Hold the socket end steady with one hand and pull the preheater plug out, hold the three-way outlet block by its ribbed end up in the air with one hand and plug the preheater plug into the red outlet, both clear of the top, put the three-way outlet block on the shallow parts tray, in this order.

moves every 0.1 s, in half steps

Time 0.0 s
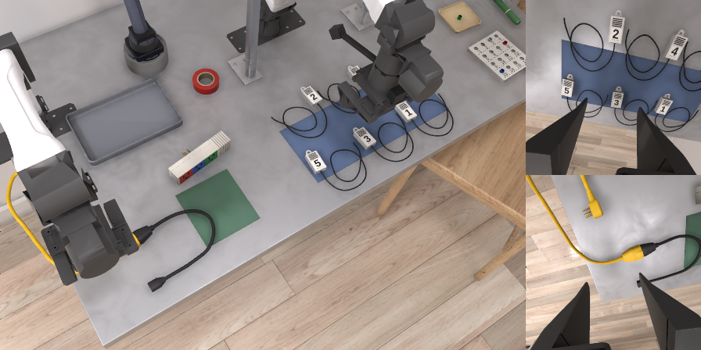C562 R430726338501600500584499554075 L554726419500600499583501556075

hold
R502502502499492496500
R505508503498478490497
R509512503497464482500
R514512500496454476500
R520514497495448472500
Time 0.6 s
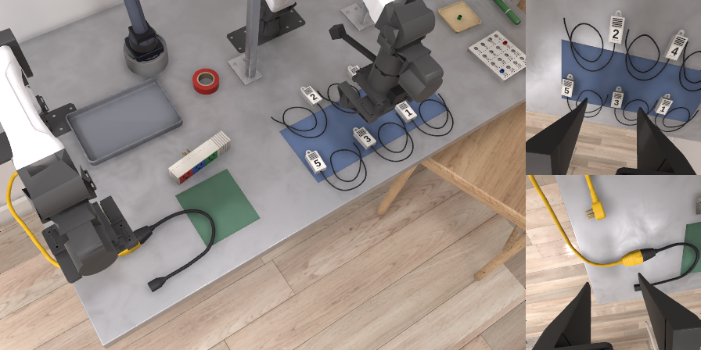C562 R430727340504600501578496562072 L554726419500600499583501556075

R524514496495446468500
R524514496495444468500
R524514496494444466496
R524514496493442469500
R524514498492442467500
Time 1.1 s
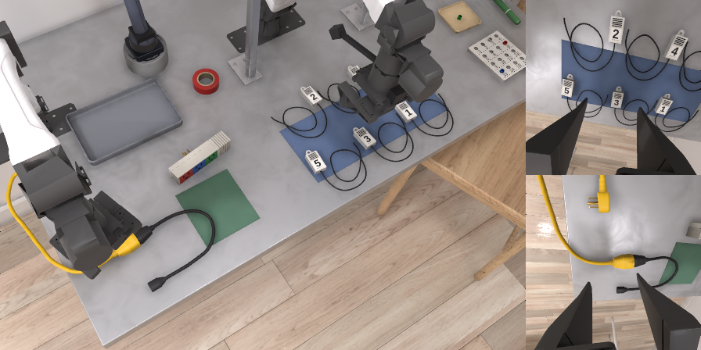C562 R432730341519598503556487582068 L554726419500600499583501556075

R526512498492442467500
R526512498492442467500
R526512498492442467500
R526512500495442468496
R525510502495442468500
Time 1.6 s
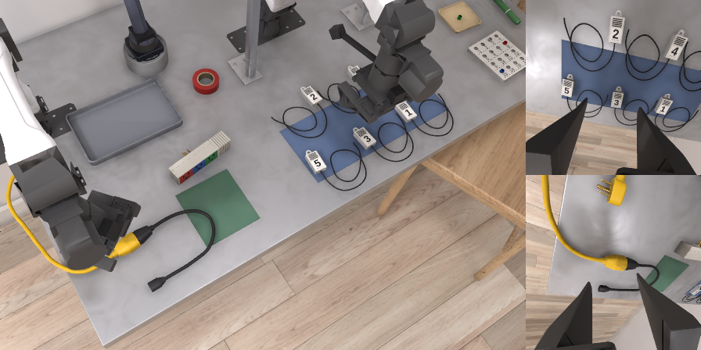C562 R434733341532594509526482595064 L554726419500600499583501556075

R523510502495442468500
R521512505495444468500
R521512505495444468500
R521512505494444466500
R523510504494442466497
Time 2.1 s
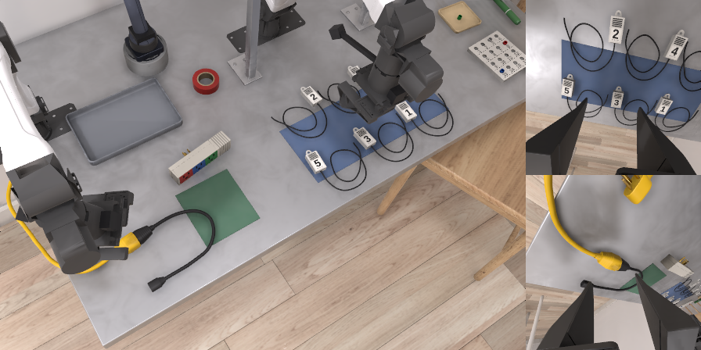C562 R437736342542589519494482598064 L554726419500600499583501556075

R521512506495442468500
R520514509495442468500
R518514511497442470500
R517514513497442470500
R517512513497442470500
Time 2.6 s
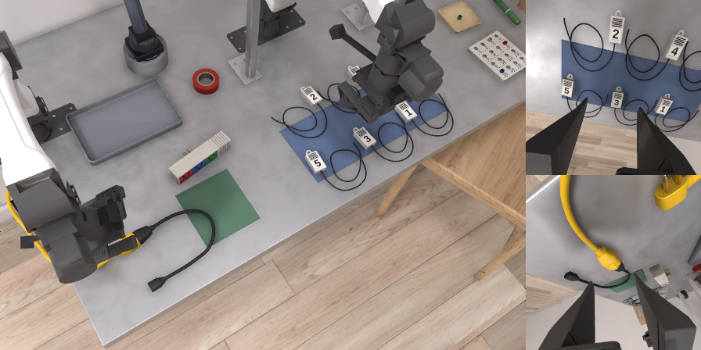C562 R439739342548583530462489592061 L554726419500600499583501556075

R517510513497444470500
R515508514497446470500
R513506514498452474500
R510504512498462478500
R508500511
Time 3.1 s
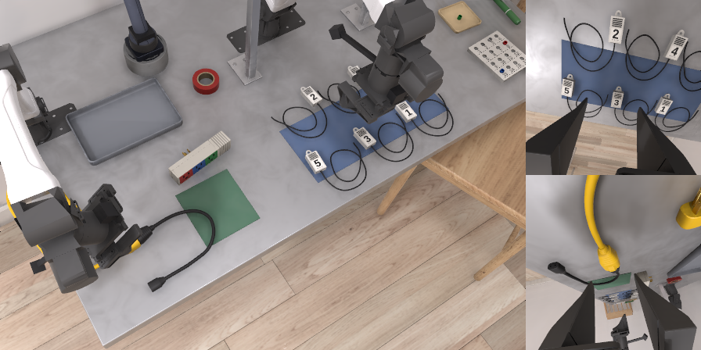C562 R441741344548577542436497577061 L554726419500600499583501556075

hold
hold
R505502505
R509530505499498496500
R513558504497498494493
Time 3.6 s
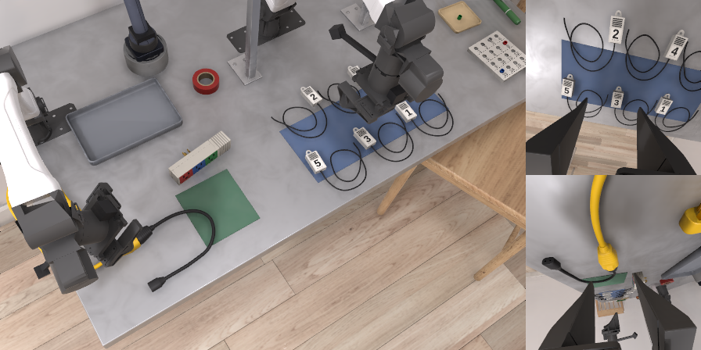C562 R441741345548575545432500573061 L554726419500600499583501556075

R516574501493500493500
R521572492
R522550486
hold
hold
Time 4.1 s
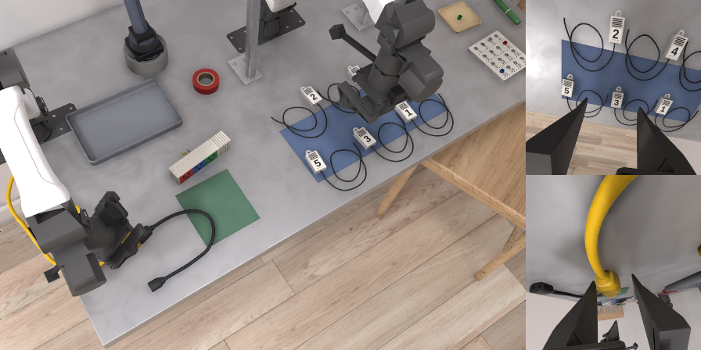C562 R442752346548576544431502572054 L554726419500600499583501556075

R511504492497502494460
R508502497499502496460
R506502499500502498468
hold
hold
hold
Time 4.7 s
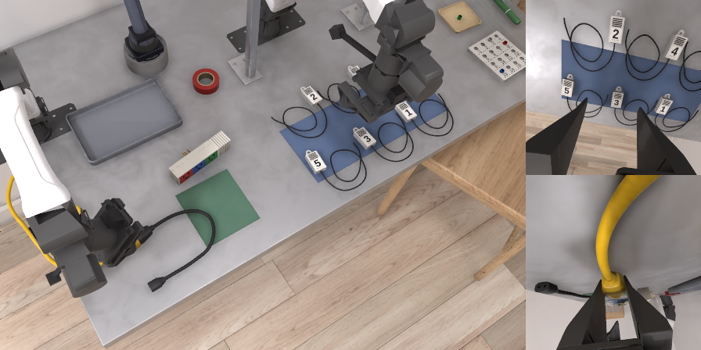C562 R443753345550576543431504573031 L554726419500600499583501556075

R509472503 L481510483497486507497
R517446505502504498500 L464520466494472515495
R545436517502512498500 L447528448494458521500
R571444535504520499500 L434534436493450528497
R594468551508528501500 L429532431493444530500
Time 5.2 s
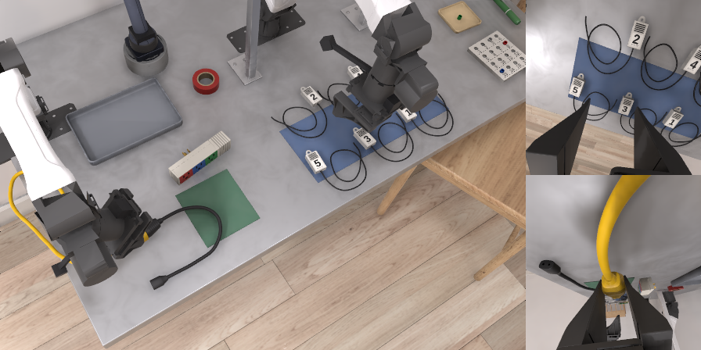C562 R449745348550576540433505574031 L548730414492600497574508567067

R612484552508536501500 L429530429493442532497
R625492543508542499500 L429526429495442531500
R632494534506544497500 L431522427498442533497
R635494528503544495500 L431520429500442535500
R634494524501546496500 L431520431502442534500
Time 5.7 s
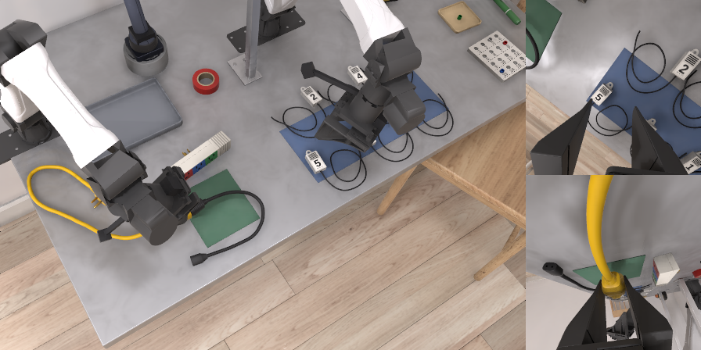C562 R470745359556575535446501584031 L536735403477597492548519585061

R632496526502546498500 L434516432504442536500
R630500526502546498500 L434514434506442535495
R621512522501544496500 L438510434508444537500
R608528516501540496500 L440510435510444537497
R580540507 L441508437513446538500
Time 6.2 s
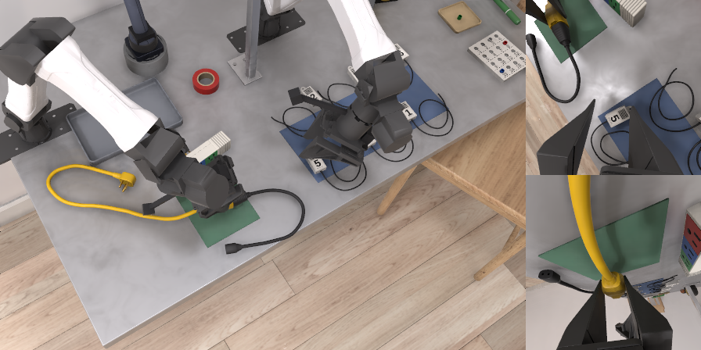C562 R490748367560576525463499593031 L526738394462592487517520596053

R554542495 L441508441515448538500
R532528488 L442508443517448540500
L444508443519450539500
R512510488 L445508440521452539500
L448510434521454537500
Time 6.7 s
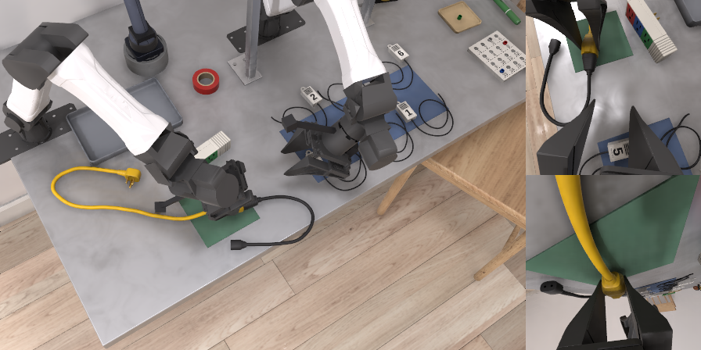C562 R494752367563575522469498595031 L516741385448584485488510599053

L453516425518462531500
L457520414514470524500
L463522415509478517500
L469520428
L477514451
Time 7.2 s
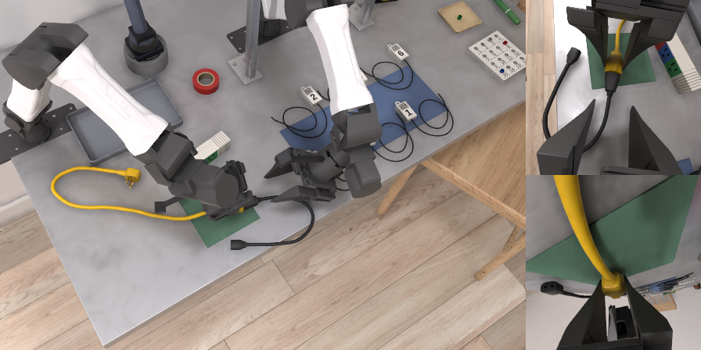C562 R494752367563574523469497595031 L509745372441579483475501597053

hold
hold
hold
L482516491503498504496
L466530490506498501493
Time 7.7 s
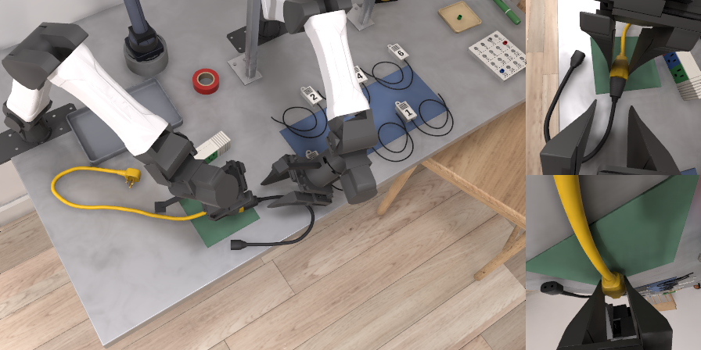C562 R494752367563574523469497595031 L507746370441579483473500596046

L455542487508498501500
L451544486508498499500
L463538486508496497500
L473532486
L484524489
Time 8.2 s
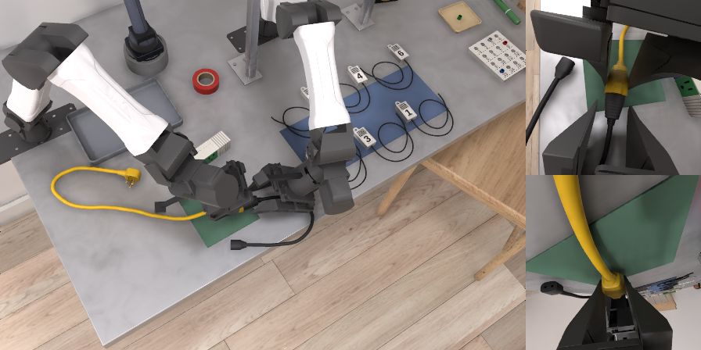C562 R494752367563574523469497595031 L499752369441579487473496596046

L492518491504496497500
hold
hold
L493514495498504498500
L489516496496506499500
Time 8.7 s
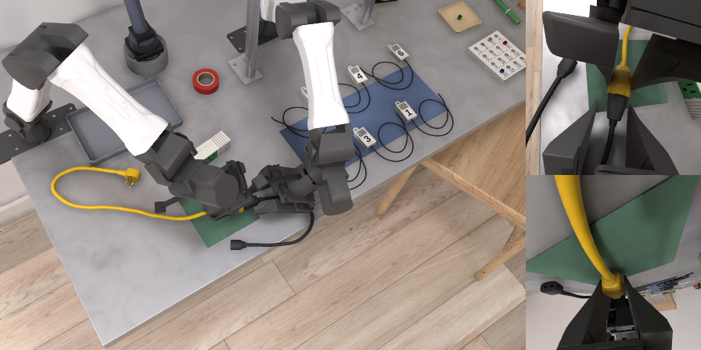C562 R494752367563574523469497595031 L499752368442580487472495596046

hold
hold
hold
L491514495494506501460
L491514495494506501460
L489514498496506501460
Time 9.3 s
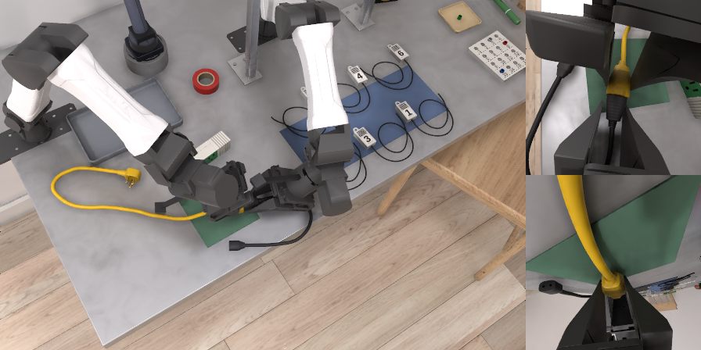C562 R494752367563574522470498595031 L498753368442581487474497597027

L491512497500502502490
L491512497500500502490
L491512497500500502490
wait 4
R489516496497502507500 L500516498502500498500
R474524500500504514500 L506520499501500496500
R458532505502504524500 L512524500503498493500
R439542510505506532500 L521528503504498489500
R411554515508508545500 L533534504505498483500
R379570519508512561500 L546542508506496479500
R350580524509514576500 L555548511509496472500
R322588528511514587500 L567554515511496468500
R302588530511516598500 L580560519512496461500
R288586528510516604500 L592566525515494455500
R278586530510518608500 L604568527516494451500
R274584533511518610500 L617570531519494444500
R272584533511518610500 L632572534521492435500
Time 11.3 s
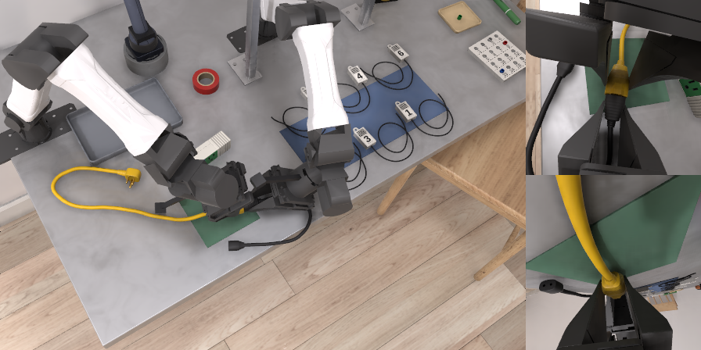C562 R492754366561577522471496596031 L502753368444582487473497596026

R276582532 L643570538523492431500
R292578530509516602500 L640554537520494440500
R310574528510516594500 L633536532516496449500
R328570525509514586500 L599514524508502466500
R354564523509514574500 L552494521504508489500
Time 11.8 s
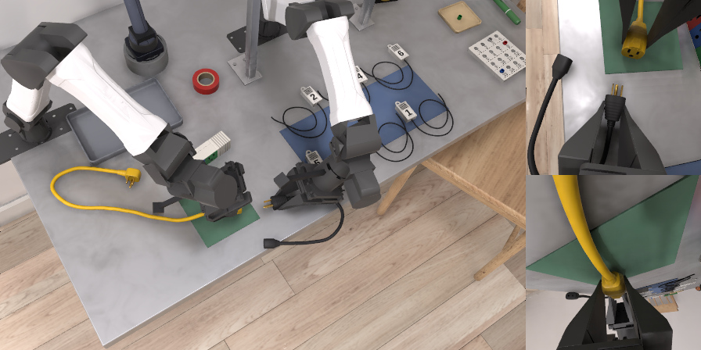C562 R491754366560577521471496596031 L517754370456589487469499595026

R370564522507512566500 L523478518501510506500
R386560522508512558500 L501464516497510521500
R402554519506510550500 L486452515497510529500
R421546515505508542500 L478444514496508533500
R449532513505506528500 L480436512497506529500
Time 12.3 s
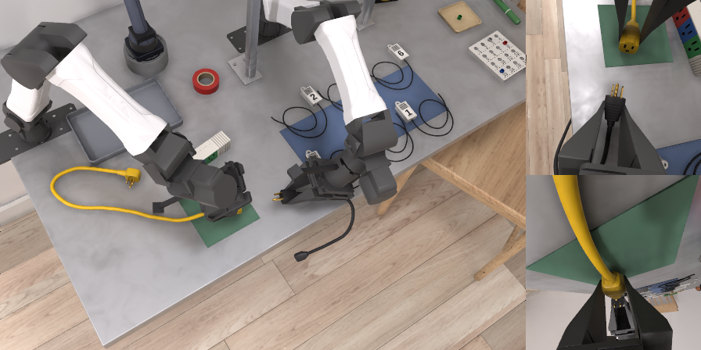C562 R492753366561576521471497596031 L519748372449585487473498596026

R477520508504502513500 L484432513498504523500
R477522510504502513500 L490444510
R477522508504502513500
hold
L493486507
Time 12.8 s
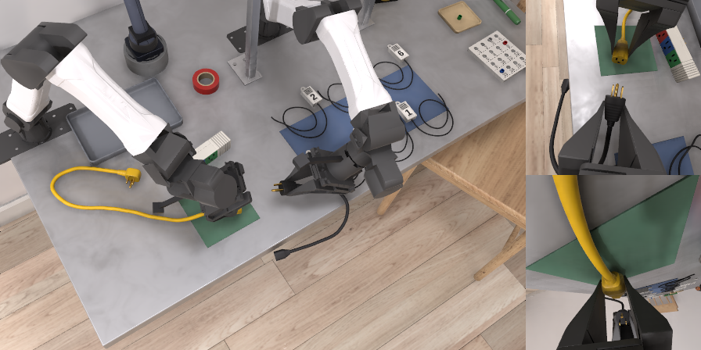C562 R493752367562575521470498595031 L518741373443581487474497597026

hold
hold
hold
hold
hold
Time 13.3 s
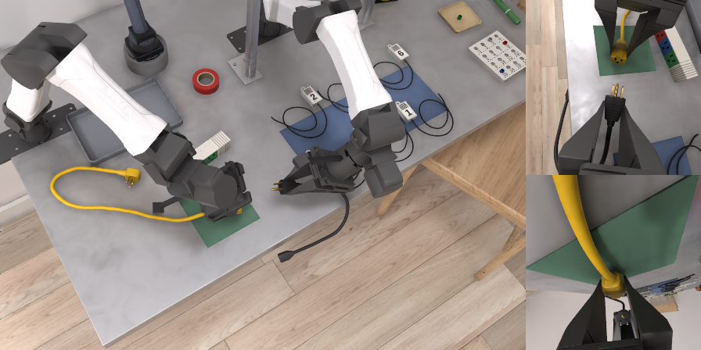C562 R493752367562575521470498595031 L518741373443581488474496597026

hold
hold
hold
hold
hold
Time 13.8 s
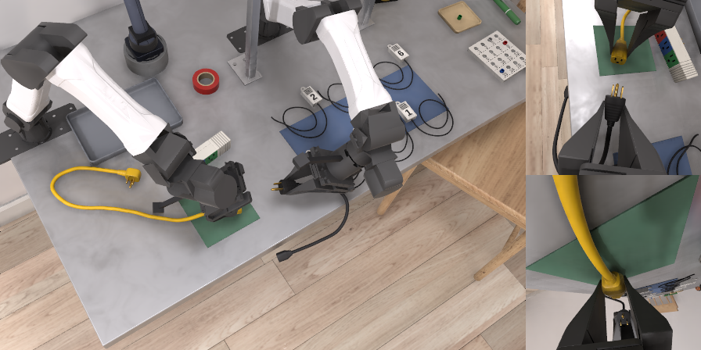C562 R493752367562575521470498595031 L518741373443581488474496597026

hold
hold
hold
hold
hold
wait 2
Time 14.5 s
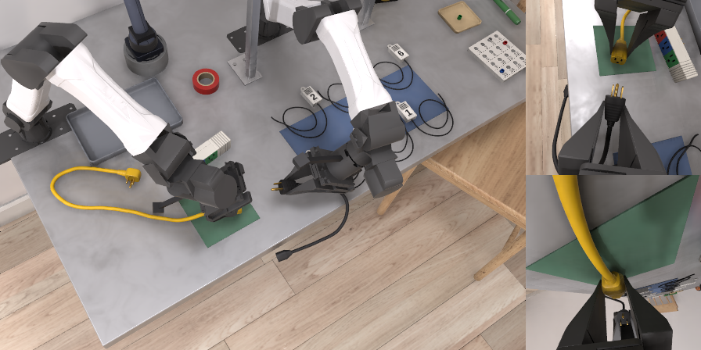C562 R493752367562575521470498595031 L518741373443581488474496597026

hold
R484514503501502508500
R494502501500500502523
R498500500
R498500498500500500500
hold
R500496498
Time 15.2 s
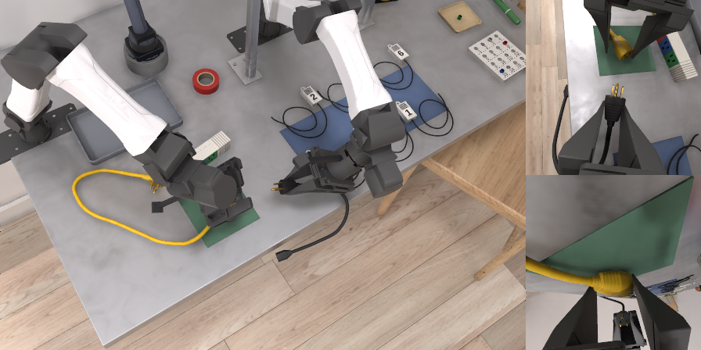C562 R493752367562575522470497595054 L518741373443581488474496597026

R500474500
R498448502498498500505
R498416513497496505500 L505488505496500499500
R492402524492492514503 L514482512493500495500
R481426544488488526500 L526476520490500490500
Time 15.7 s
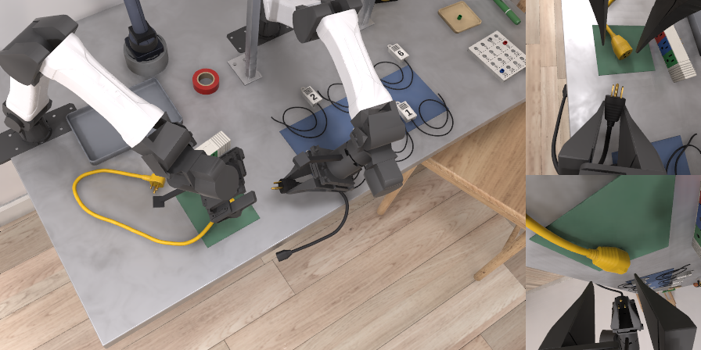C562 R495741367564574521469500595061 L518740374443581488474496596026

R468462560484484537503 L534472523487498484500
R455498569482482548500 L541474523486498478500
R449516570477480553500 L543478523486498476500
R450524565475478553500 L546480521483500474500
R450526561472478551505 L548480520483500474500
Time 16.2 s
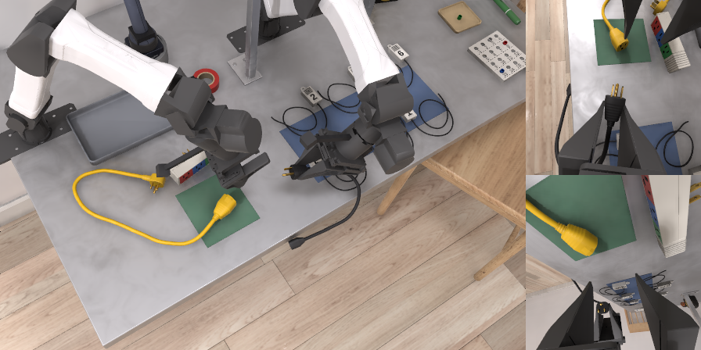C562 R494736380546587519457503590064 L524735379451585482471504596026

R451524559470478552500 L548480520485500474500
R453522557470478550500 L546480521485500474500
R455518556470478550500 L542482519488500476500
R455516554470478548500 L538482518488500478500
R455514554470478548500 L535484514488500480500
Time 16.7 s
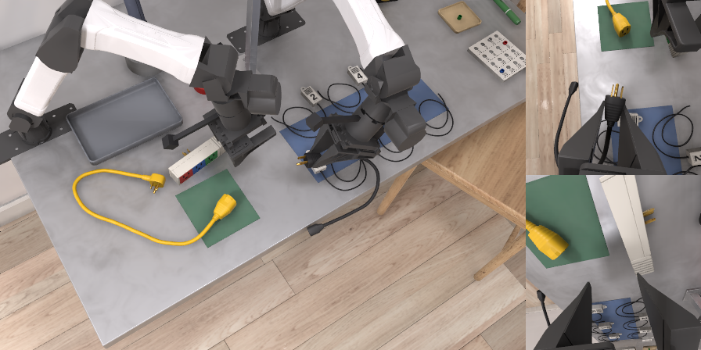C562 R490739393521597510443504582069 L531731384462589476470513595026

R454514551470480548500 L531486513489500482500
R459510544473482543500 L528488509491500483500
R461508535476486539500 L525490506
R467502520483492529500 L518494501494502489500
L512496500
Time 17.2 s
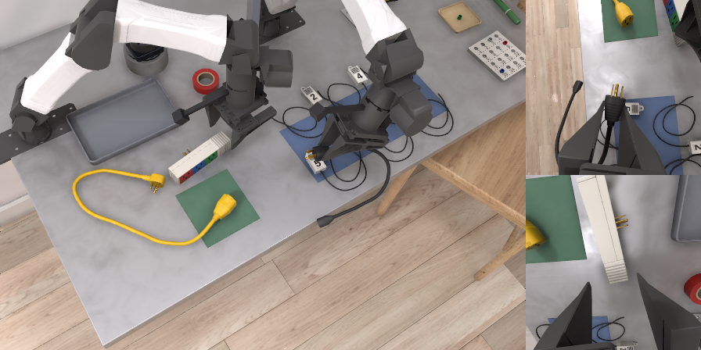C562 R486742404499600498432501573069 L535729386468591472470518594026

hold
R487498494493502507500
hold
hold
hold
